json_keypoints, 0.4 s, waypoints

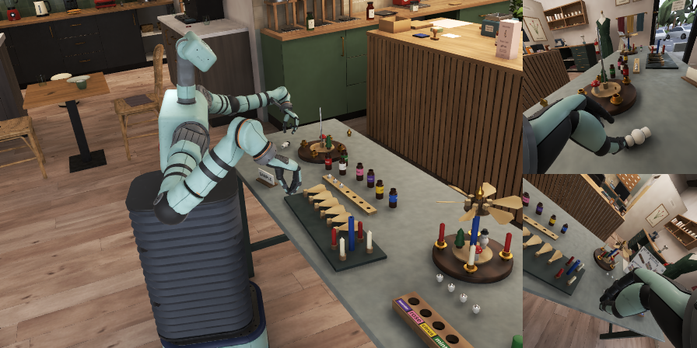R 320 -545 311, 0 0 -100, 100 -8 0, 0, tips 12 36 104, 18 44 105, 3 41 105. L 461 459 65, -37 -49 -79, -80 60 0, 17, tips 13 -19 104, 13 -60 105, 5 -37 62. Base. Camera 190 -1647 928, 5 89 -45, 99 -10 -10
{"right": {"points": [320.0, -545.2, 431.3, 310.1, -543.8, 311.3, 330.0, -545.5, 311.3], "thumb": [12.5, 36.2, 104.1], "index": [17.9, 44.3, 105.0], "middle": [3.2, 41.3, 105.2]}, "left": {"points": [505.1, 517.2, 160.5, 446.2, 469.9, 65.5, 475.7, 447.6, 65.4], "thumb": [12.9, -18.8, 104.4], "index": [13.3, -60.0, 105.1], "middle": [4.7, -36.7, 62.2]}, "base": [0.0, 0.0, 0.000]}

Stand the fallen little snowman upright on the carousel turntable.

{"right": {"points": [320.3, -545.2, 431.3, 310.4, -543.7, 311.3, 330.3, -545.4, 311.3], "thumb": [12.7, 39.9, 102.8], "index": [17.6, 41.9, 104.1], "middle": [3.4, 40.0, 104.5]}, "left": {"points": [495.2, 502.8, 135.1, 436.4, 455.7, 39.9, 465.9, 433.7, 39.7], "thumb": [12.8, -18.8, 104.3], "index": [13.2, -60.1, 105.0], "middle": [4.7, -36.7, 62.3]}, "base": [-0.2, 0.7, 0.000]}
